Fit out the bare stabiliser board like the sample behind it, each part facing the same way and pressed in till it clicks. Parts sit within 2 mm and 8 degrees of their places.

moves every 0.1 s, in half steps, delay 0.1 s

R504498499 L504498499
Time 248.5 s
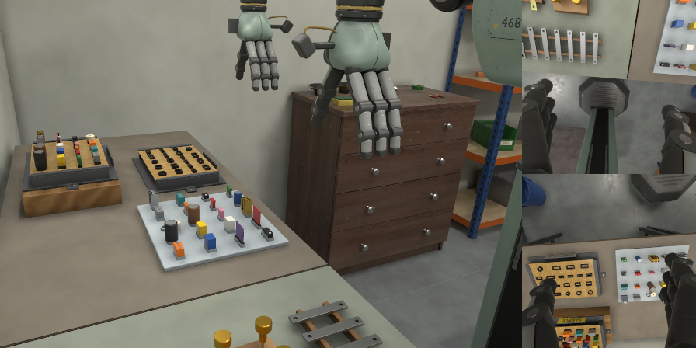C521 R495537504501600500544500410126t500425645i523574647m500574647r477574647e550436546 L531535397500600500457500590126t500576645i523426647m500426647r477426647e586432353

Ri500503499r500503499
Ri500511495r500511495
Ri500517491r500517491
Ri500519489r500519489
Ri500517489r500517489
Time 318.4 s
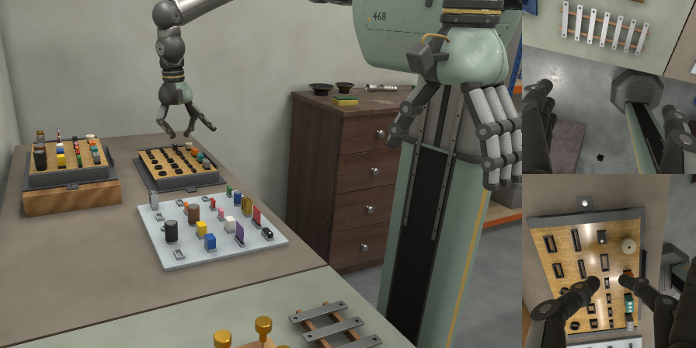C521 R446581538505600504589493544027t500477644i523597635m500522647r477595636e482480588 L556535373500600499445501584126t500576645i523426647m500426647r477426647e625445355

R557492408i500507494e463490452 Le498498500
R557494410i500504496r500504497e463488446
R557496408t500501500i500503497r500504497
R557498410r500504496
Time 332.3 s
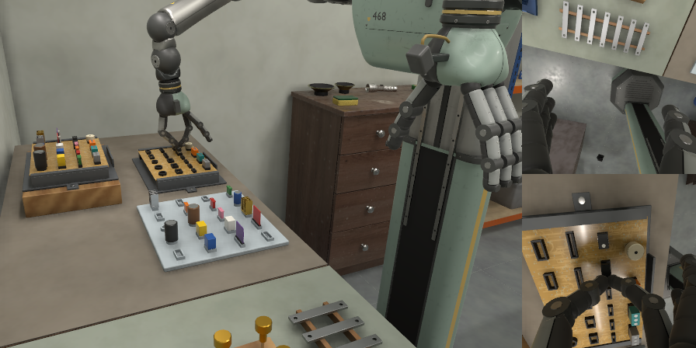C521 R442589542505600505589493544000t500491644i523586641m500505647r477585641e481481588 L556535374500600500445501584126t500576645i523426647m500426647r477426647e625445355

R502512498495500509500i500503498m500497498r500504498
R502518500i500503498r500503498
R500524502
R498526502t500502500i500502499m500495499r500502499
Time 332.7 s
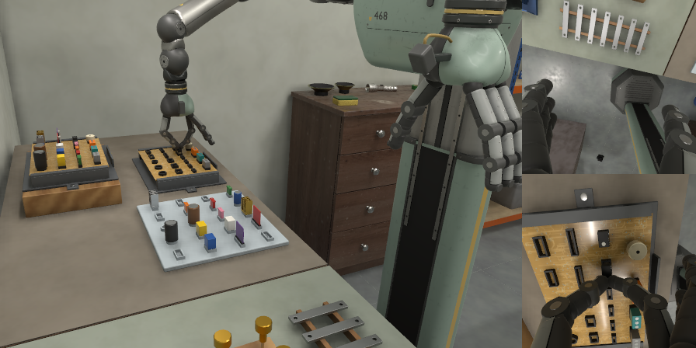C521 R443590541501600502590498544000t500491643i523590639m500506645r477589639e483482589 L557535373500600500445500584126t500576645i523426647m500426647r477426647e625445355

R498526502t500510496m500483493
Rt500516493i500497502m500472485r500498501
Rt500517491i500493504m500469482r500495503
Rt500517491r500494504
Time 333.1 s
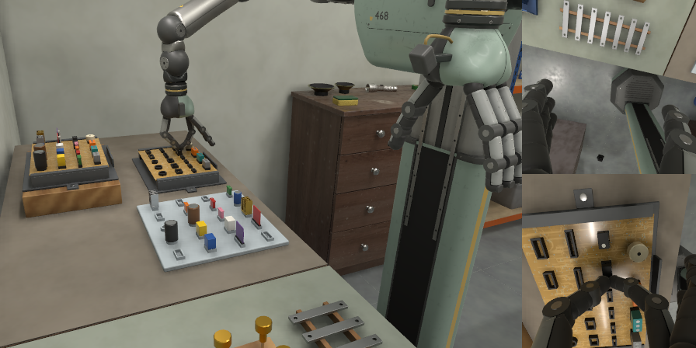C521 R443591541501600502590498544000t500493643i523588640m500507645r477588640e483482589 L557535373500600500445500584126t500576645i523426647m500426647r477426647e624445355

R500516502i500493504r500493504
R500508502t500518491i500493503
R500498500
R500488500i500496502m500469482r500497501
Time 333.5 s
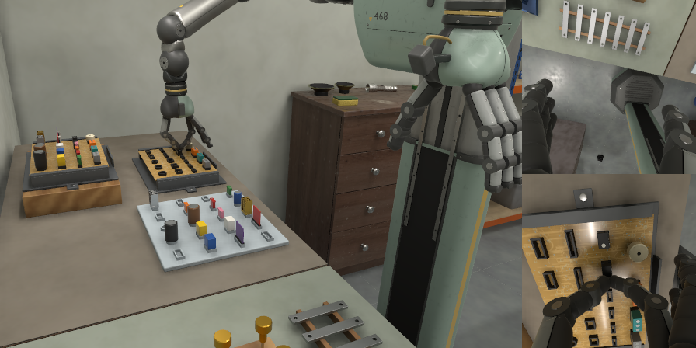C521 R443591542502600503590497544000t500493643i523580644m500506646r477582643e483482589 L556535373500600500445500584126t500576645i523426647m500426647r477426647e625445355

R500482500r500497501
Ri500499501m500469481r500496501
hold
Rr500499501
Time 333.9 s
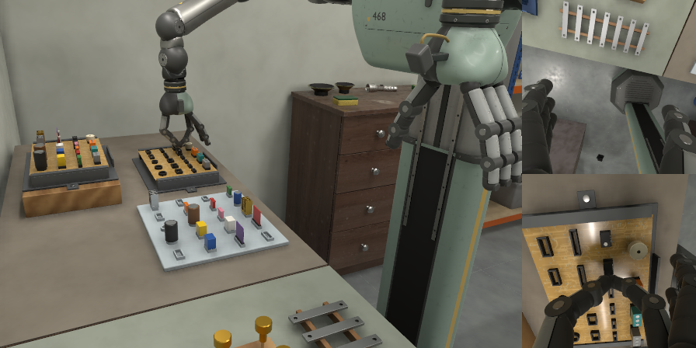C521 R442589541502600502590498544000t500494643i523578645m500505646r477578645e484482590 L556535373500600500445501584126t500576645i523426647m500426647r477426647e625445355

R502498500i500499500
hold
hold
R502488500t500516491
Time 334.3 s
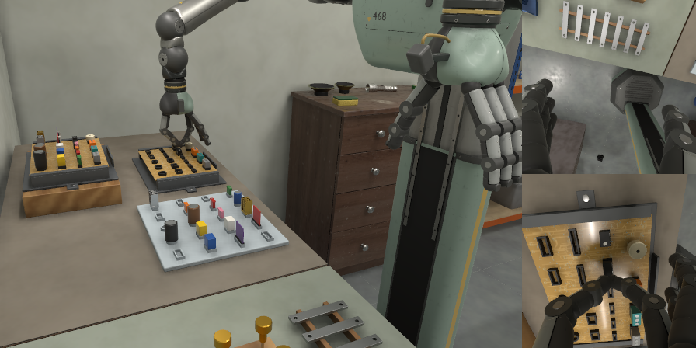C521 R442589541502600502590497544000t500494643i523577645m500505646r477578645e484482590 L556535373500600500445501584126t500576645i523426647m500426647r477426647e625445355

R504478497t500510494i500506497m500479487r500505497
R512470484t500496499i500516491m500497496r500514492
R520468465t500486501i500520488m500513500r500523485
R526472440t500485501i500518488m500516501
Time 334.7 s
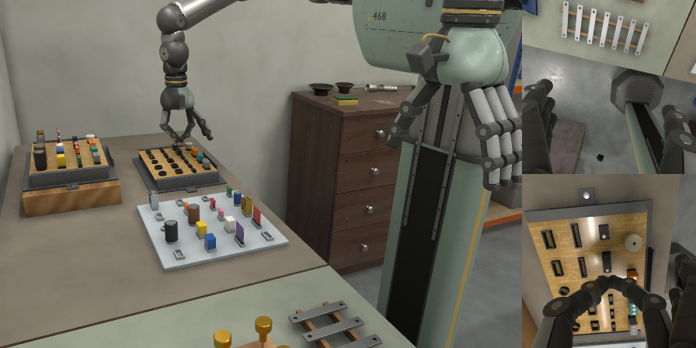C521 R444583538501600502590498544000t500490643i523590638m500506645r477590639e484481590 L556535374500600499445501584126t500576645i523426647m500426647r477426647e625445355

R534480423500500498500i500512491r500512491
R541486412t500493501i500507495m500507501
R542490408502500498500r500502498
R544494405t500500501e455490431
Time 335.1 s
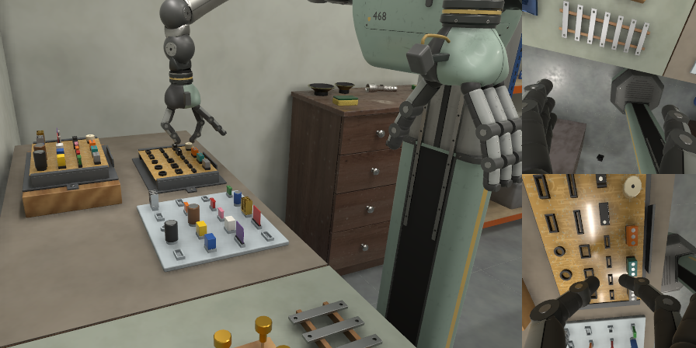C521 R452580520502600503590497544024t500479644i523603629m500520647r477602630e477480581 L556535373500600500445501584126t500576645i523426647m500426647r477426647e625445355

R542496408r500501499
R542496406t500501500
R544500407500500498500m500499500
R542502408t500501500
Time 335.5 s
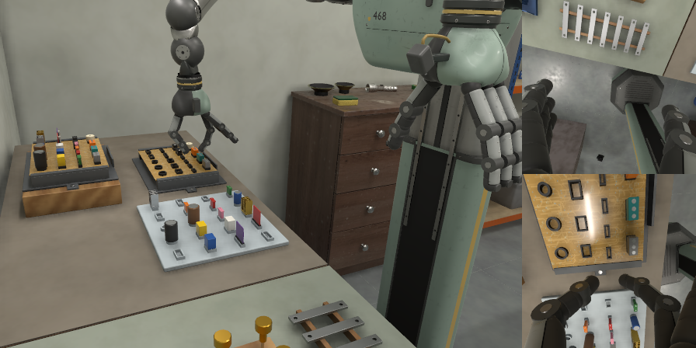C521 R462580499503600503590496544023t500479645i523602629m500520647r477603629e468479565 L556535373500600500445501584126t500576645i523426647m500426647r477426647e625445355

R542504408e468502409
R542506406500500500500e471502401
R540508408e477506398
R540512408
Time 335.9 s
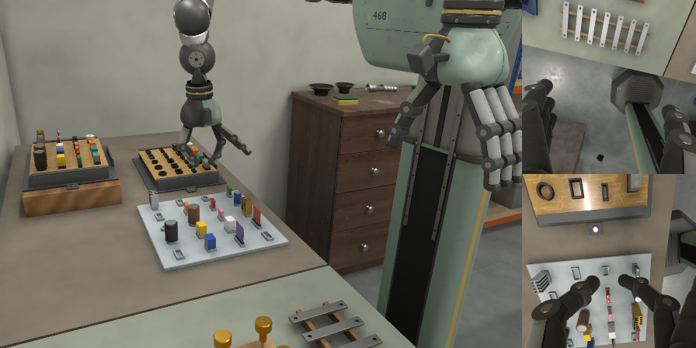C521 R471582479503600503590496544022t500480645i523602629m500519647r477603629e463480545 L556535373500600500445501584126t500576645i523426647m500426647r477426647e625445355

R540514408500500498500
R539518412
R536524421
R528528436
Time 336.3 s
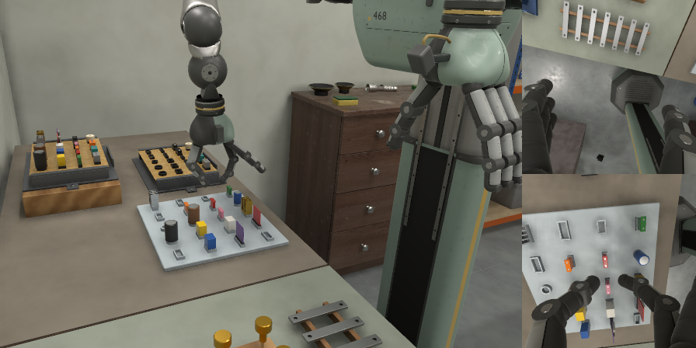C521 R480586460504600503590495544022t500480645i523602629m500519647r477603629e462484524 L556535373500600500445500584126t500576645i523426647m500426647r477426647e625445355

R520532455
R509530479
R504524497
R501512504
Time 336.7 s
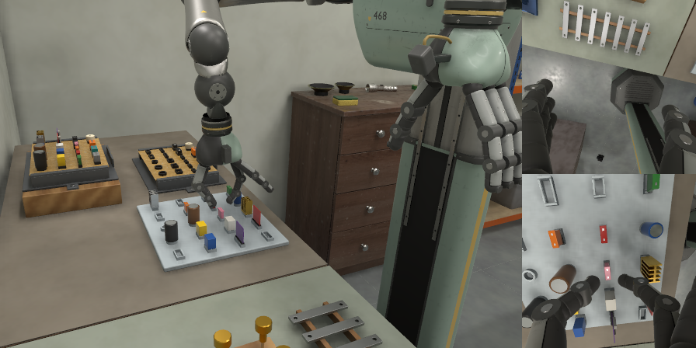C521 R483593453505600503590495544022t500480645i523602629m500519647r477603629e464489517 L556535373500600500445500584126t500576645i523426647m500426647r477426647e625445355

hold
R500500502
hold
R500500502t500502500m500498500
R500508502t500505500m500495500
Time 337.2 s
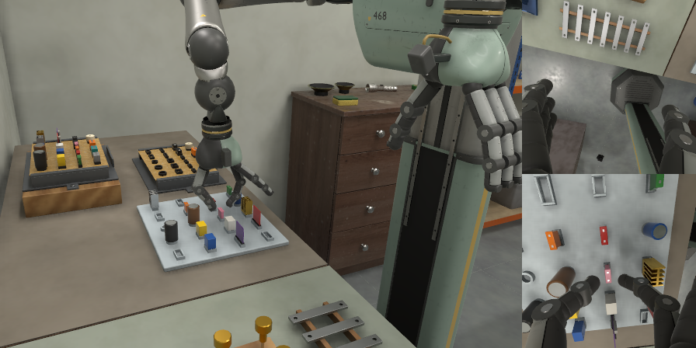C521 R483593453505600503590495544021t500480645i523602629m500519647r477603629e464489517 L556535373500600500445500584126t500576645i523426647m500426647r477426647e625445355

R499516504
R499520504t500505500m500495500
R498516502t500505500m500495500
R500510502t500505500m500495500
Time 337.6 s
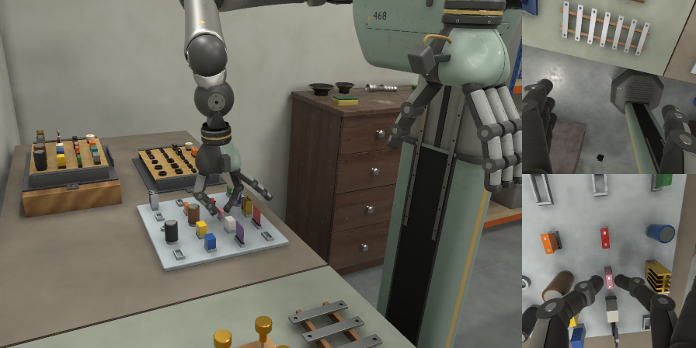C521 R483597454505600503590495544010t500485645i523602629m500513647r477603629e464491516 L556535373500600500445500584126t500576645i523426647m500426647r477426647e625445355

Rt500505500m500495500
Rt500505500m500495500
Rt500503500m500499500
Rt500508496i500499501m500487494r500498502
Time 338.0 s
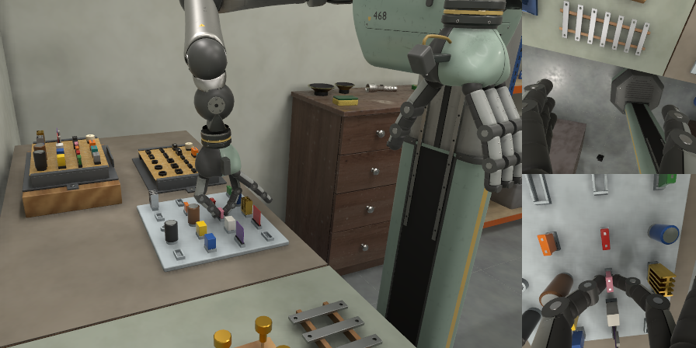C521 R483598454505600503590495544004t500489645i523602629m500510647r477603629e464492516 L556535373500600500445500584126t500576645i523426647m500426647r477426647e625445355

Rt500515492i500496503m500475486r500494505
Rt500521487i500493506m500466478
Rt500520488i500493505m500468479r500494505
R501500504t500520489i500494505m500467479r500494505
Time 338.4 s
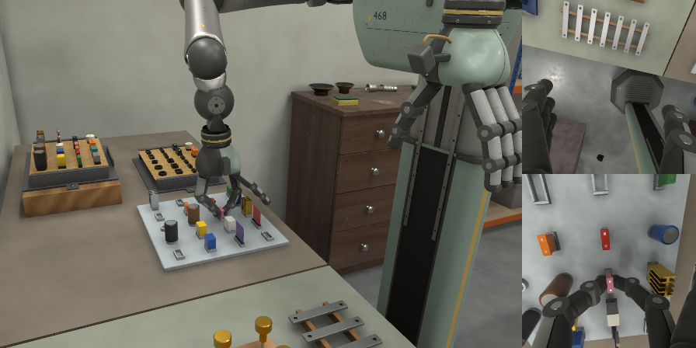C521 R483598454505600503590495544000t500492644i523597634m500509646r477597634e464492516 L556535373500600500445500584126t500576645i523426647m500426647r477426647e625445355

Ri500494505r500494505
Ri500493504r500493505
hold
Ri500495503
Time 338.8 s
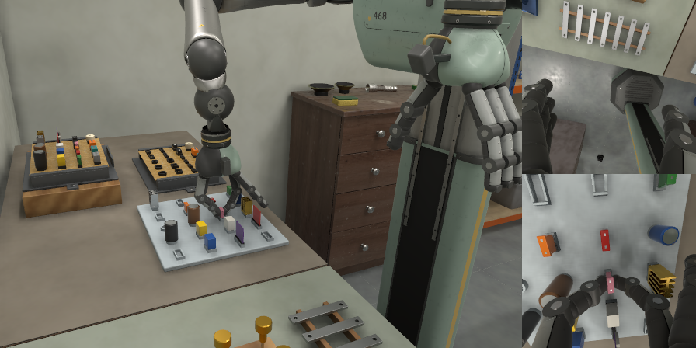C521 R483598454505600503590495544000t500492644i523588640m500509646r477589640e464492517 L556535373500600500445500584126t500576645i523426647m500426647r477426647e625445355

Ri500493504r500496502
R500494502t500524486i500493504m500461472r500496502e499490494
R500486502t500525485m500459470r500495503
R500470502i500496502r500495503
R501452504i500497501
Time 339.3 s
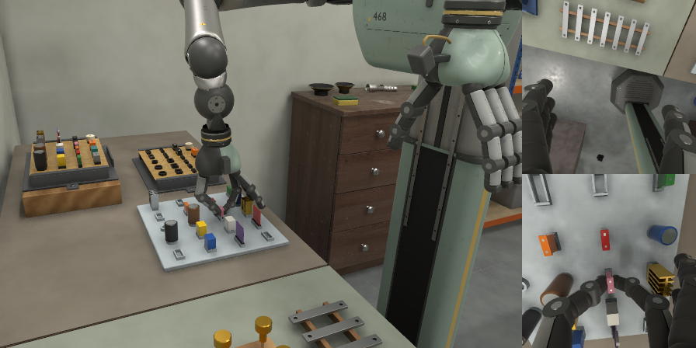C521 R482596454504600503590495544000t500492644i523581644m500508646r477585642e464489517 L556535373500600500445500584126t500576645i523426647m500426647r477426647e625445355

R496442517
R485436540502500498500i500498501r500499500
R476442564e492446560
R468456581e495446573
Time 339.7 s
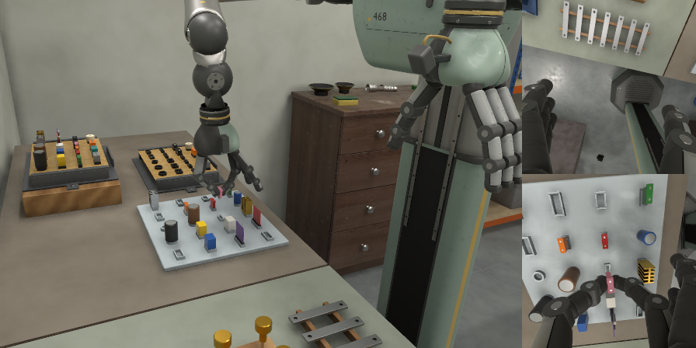C521 R480584459505600503590494544000t500492644i523579645m500508646r477581644e462480526 L556535373500600500445500584126t500576645i523426647m500426647r477426647e625445355

R463472590502500498500i500499500r500498501e497468587
R462482594e504486590
R464490593502500498500e509494588
R462492594e514492589
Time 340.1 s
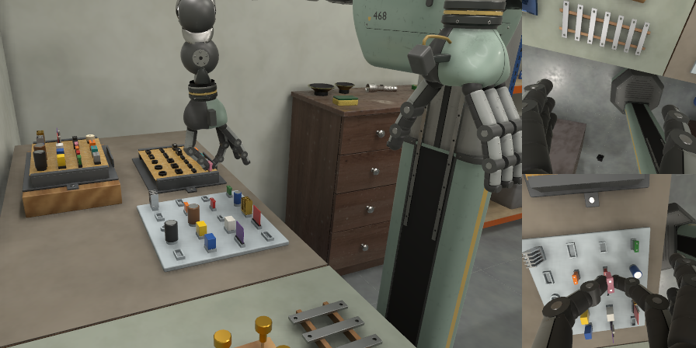C521 R471578478506600504589493544000t500492644i523577645m500508646r477580645e463475546 L556535373500600500445500584126t500576645i523426647m500426647r477426647e625445355

R462498592500500498500e519498582
R462502592e522500578 L502498502
R462506594502500498500
R462506592
